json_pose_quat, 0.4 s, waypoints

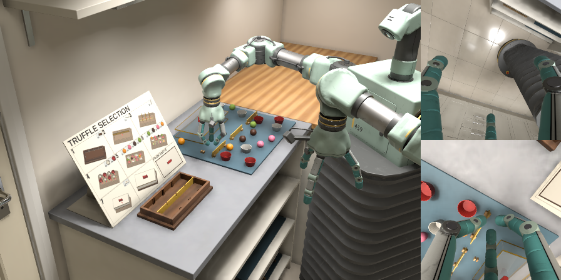R 418 -443 935, 0 1 -100, 60 -80 0, 18, tips 0 -17 147, 14 8 147, -14 9 146. L 409 192 1158, 0 0 -100, 0 -100 0, 142, tips 0 82 147, 71 -41 147, -71 -41 147. Base. Camera 1008 903 1786, -35 -79 -50, -92 40 0
{"right": {"position": [0.418, -0.443, 0.935], "rotation": [0.002, -0.948, -0.317, -0.003], "gripper": 0.018, "thumb": [0.000, -0.017, 0.147], "index": [0.014, 0.008, 0.147], "middle": [-0.014, 0.009, 0.146]}, "left": {"position": [0.409, 0.192, 1.158], "rotation": [0.000, 1.000, 0.000, -0.001], "gripper": 0.142, "thumb": [0.000, 0.082, 0.147], "index": [0.071, -0.041, 0.147], "middle": [-0.071, -0.041, 0.147]}, "base": [0.000, 0.000, 0.000]}

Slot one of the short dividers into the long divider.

{"right": {"position": [0.396, -0.463, 0.924], "rotation": [0.002, -0.948, -0.317, 0.000], "thumb": [0.000, -0.016, 0.146], "index": [0.015, 0.008, 0.147], "middle": [-0.015, 0.009, 0.146]}, "left": {"position": [0.409, 0.193, 1.158]}}
